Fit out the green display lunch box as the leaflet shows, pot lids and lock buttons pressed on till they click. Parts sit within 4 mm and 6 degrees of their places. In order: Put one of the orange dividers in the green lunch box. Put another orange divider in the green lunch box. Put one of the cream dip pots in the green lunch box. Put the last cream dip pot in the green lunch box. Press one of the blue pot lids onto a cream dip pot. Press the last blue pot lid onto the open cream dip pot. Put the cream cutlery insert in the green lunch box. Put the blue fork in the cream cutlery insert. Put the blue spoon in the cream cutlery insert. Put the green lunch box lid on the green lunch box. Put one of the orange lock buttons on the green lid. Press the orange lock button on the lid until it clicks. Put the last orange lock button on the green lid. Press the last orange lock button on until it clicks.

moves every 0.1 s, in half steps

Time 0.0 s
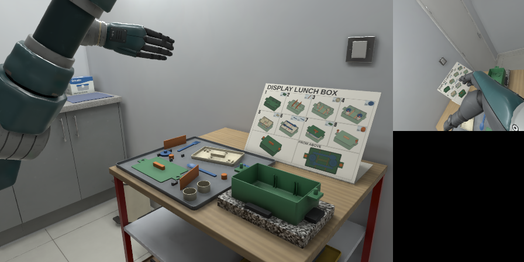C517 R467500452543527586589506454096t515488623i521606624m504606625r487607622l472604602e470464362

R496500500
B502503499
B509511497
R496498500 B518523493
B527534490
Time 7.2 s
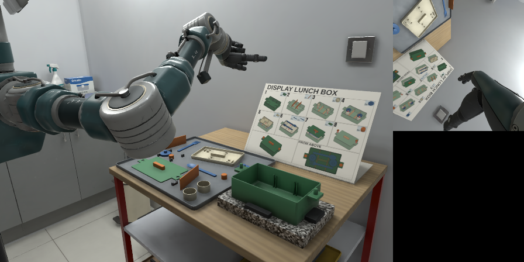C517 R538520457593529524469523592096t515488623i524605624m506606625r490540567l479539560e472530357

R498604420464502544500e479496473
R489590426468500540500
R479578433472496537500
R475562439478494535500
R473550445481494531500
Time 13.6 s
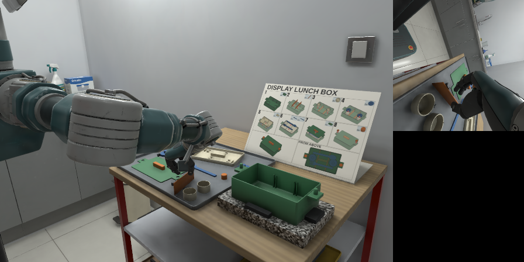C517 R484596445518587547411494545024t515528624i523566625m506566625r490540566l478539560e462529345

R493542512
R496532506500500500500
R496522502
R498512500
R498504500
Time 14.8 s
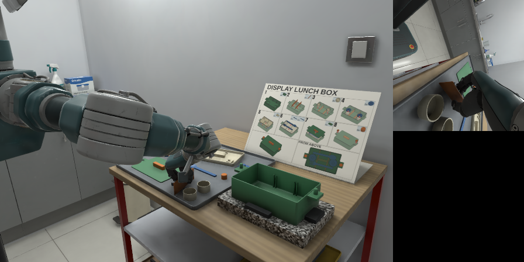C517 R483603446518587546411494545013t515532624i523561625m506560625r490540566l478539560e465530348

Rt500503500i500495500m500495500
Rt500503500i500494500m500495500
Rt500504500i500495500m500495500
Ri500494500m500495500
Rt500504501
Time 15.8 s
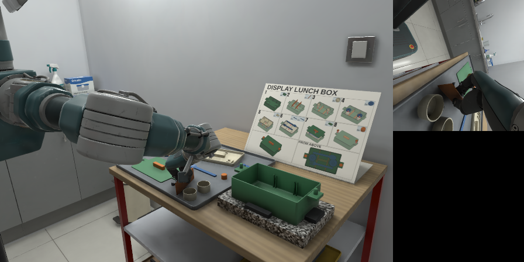C517 R483603446518587546411494545000t515538624i524551625m506552625r490540564l479539557e465530348

R496494500t502511497i499495498r500500497l501500498
R496488500t501510497i499493498l500500498
R500474500r500500497l500500498
R504456498r500500497l500500498
R508434494e487502485
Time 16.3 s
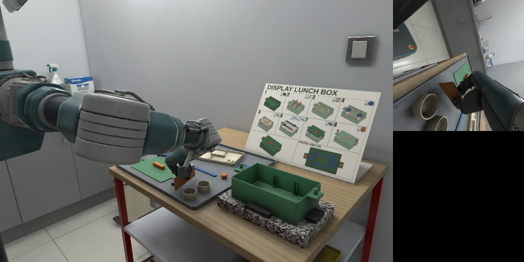C517 R484598446518587546411494545000t515538624i524551626m507551625r491540560l479539554e464530347

R514414489500502502500r500501497l500501498e483504483
R519406487
R527412485
R541432478500502500500r499501499l500501499
R561460467498504502500
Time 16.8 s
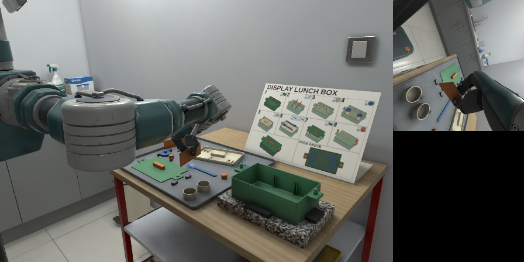C517 R490578442518587546412493546000t515538624i524551626m507551625r490541557l479541552e461530344

R578484458498506502500
R586496454500506502500r500501499l500501499
R588498452500506502500
R586498452500506502500
R586500452
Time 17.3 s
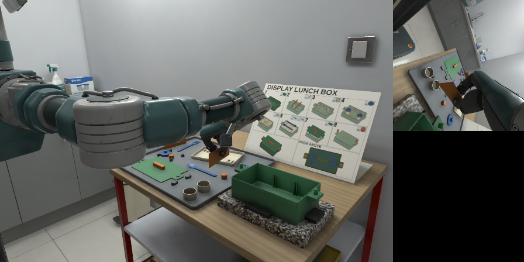C517 R512576430517587545414491551000t515538624i524551626m507551625r490542556l478542551e465530347

R586500452498506500500
R586500452498506502500
R584502454498506502500
R570506461500504500500
R549508474500504498500
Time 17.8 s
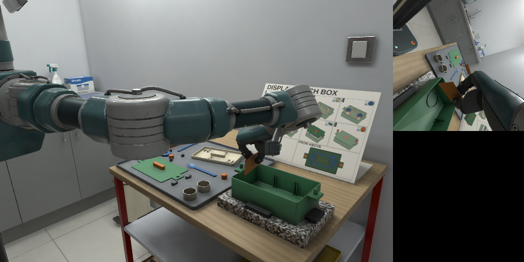C517 R534577418518588544417489554000t515538624i524551626m507551625r490542556l478542551e473531357

R525508485
hold
R498500498
hold
hold
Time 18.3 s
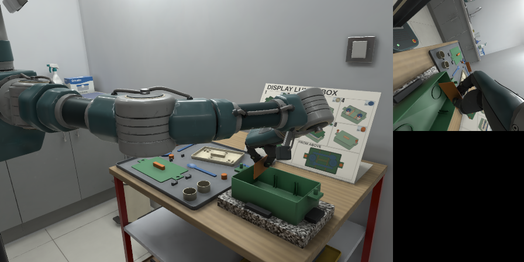C517 R538578416519588544417490555000t515538624i524551626m507551625r490542556l478542551e474532360

R498504500500498500500
R498510500502494500500
R500520500504488498500
R500524502506486496500
R498522502504498498500
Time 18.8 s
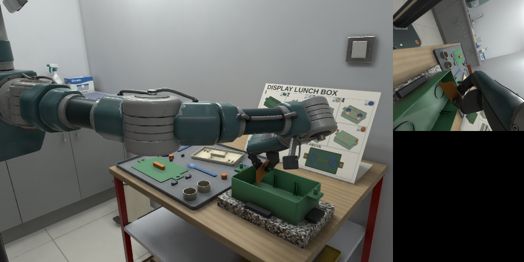C517 R538582417516586548413490548000t515538624i524551626m507551625r490542556l478542551e476533363

R496514500502514498500
R494506500502526500500
R492502500502532500500
R494502502500530500500
R496500502500522498500
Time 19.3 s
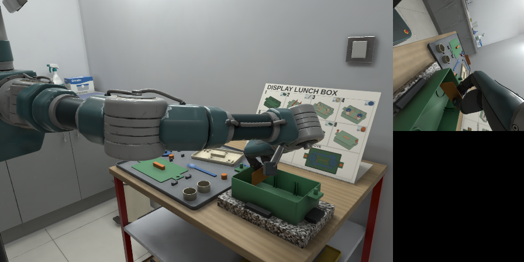C517 R538584417527586543426489567000t515538624i524551626m507551625r490542556l478542551e471531355

hold
hold
hold
R496502500
R496504500500502500500
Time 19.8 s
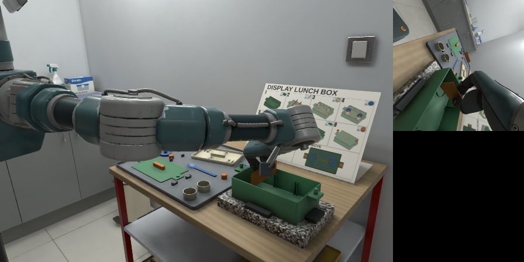C517 R538585417528586543428490568000t515538624i524551626m507551625r490542556l478542551e470531354

R496510498
R496514498
R496520498
R498524500
R498530500
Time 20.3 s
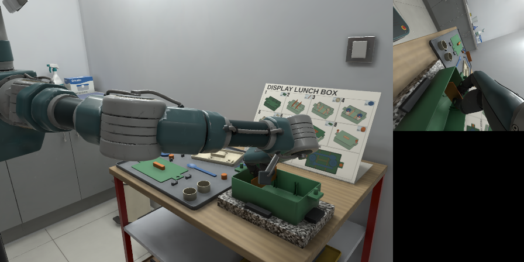C517 R538590417529586543428490569000t515538624i524551626m507551625r490542556l478542551e470531354

R496532500
R496528500
R496524500
R496516500
R496508500
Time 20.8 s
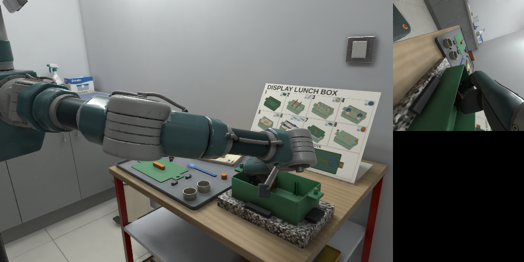C517 R538596417529586543428489569000t515538624i524551626m507551625r490542556l478542551e471532355

hold
R498504498500500500500
hold
R496502500
R496502500
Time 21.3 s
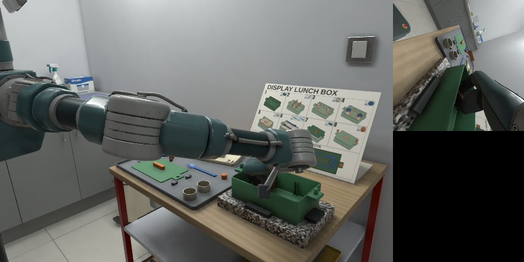C517 R538596417529585543428489569000t515538624i524551626m507551625r490542556l478542551e471532355

Rt502508497i499496498m499496498r500501500
Rt501503499i500499499m500499499
Rt500499500i500501500m500501500r500499500
Rt500499500i500501500r500499500
Rt500498500i500502500m500502500
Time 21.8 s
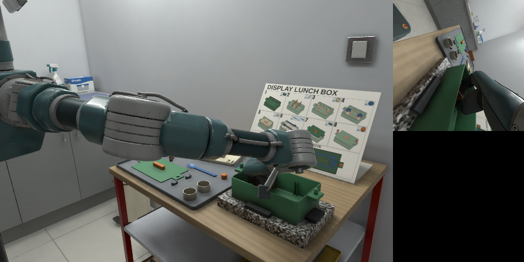C517 R538597417529586543428489569002t515536624i524552626m507553625r490542556l478542551e471532355

Rt500498500i500503500m500503500
Rt500494500i501508500m500507500r500500501l500499501
Rt500491500i500515500m500511500r500499504
Rt500494500i500514499m500509500l501498505
Rt500498500i499506500r500499507l500499503
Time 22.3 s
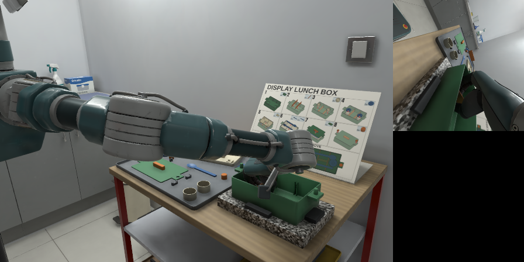C517 R538597417529586543428489569022t514528624i524566625m507564625r490541560l478540554e471532355

Ri499500500l501498506
R496488500r500500504
R496474500i500498500r500500502l501499504
R496450500r500500502
R496430502t500499500i500501500m500502500
